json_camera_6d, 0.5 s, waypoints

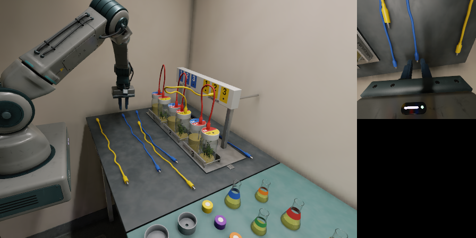R -305 -67 1079, -16 78 60, -90 13 -41, 21. Base. Camera 495, 6 -90 -43
{"arm": {"position": [-0.305, -0.067, 1.079], "rotation": [0.399, 0.606, -0.688, -0.903, 0.129, -0.411], "gripper": 0.021}, "base": [0.000, 0.000, 0.000]}

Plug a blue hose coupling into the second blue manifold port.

{"arm": {"position": [-0.306, -0.047, 1.094], "rotation": [0.398, 0.607, -0.688, -0.903, 0.128, -0.410], "gripper": 0.023}, "base": [0.000, 0.000, 0.000]}
